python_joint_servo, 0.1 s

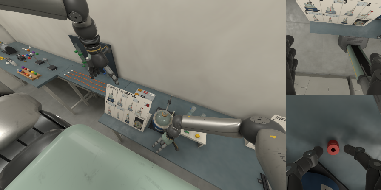R joints 72 12 -123 94 -53 -18 23, 374 -40 27, -3 2 -100, -85 53 3, 36, tips 0 -28 145, 23 103 129, 0 26 147, -23 103 129. L joints -4 134 9 124 -65 37 -132, 399 394 488, 0 0 -100, 0 -100 0, 126, tips 0 76 145, 23 -74 147, 0 -74 147, -23 -74 147. Torso joints 928. Base. Camera 124 35 829, 57 27 -77, 43 -90 0
right.servo_j([1.258, 0.203, -2.152, 1.637, -0.924, -0.318, 0.397])
right.gripper.move(0.036)
right.move_thumb(0.000, -0.028, 0.145)
right.move_index(0.023, 0.103, 0.129)
right.move_middle(0.000, 0.026, 0.147)
right.move_ring(-0.023, 0.103, 0.129)
left.servo_j([-0.071, 2.331, 0.165, 2.163, -1.128, 0.641, -2.306])
left.gripper.move(0.126)
left.move_thumb(0.000, 0.076, 0.145)
left.move_index(0.023, -0.074, 0.147)
left.move_middle(0.000, -0.074, 0.147)
left.move_ring(-0.023, -0.074, 0.147)
torso.move(0.928)
base.move(0.000, 0.000, 0.000)

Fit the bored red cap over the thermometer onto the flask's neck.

right.servo_j([1.247, 0.202, -2.157, 1.623, -0.913, -0.321, 0.386])
right.move_index(0.023, 0.102, 0.130)
right.move_ring(-0.023, 0.102, 0.130)
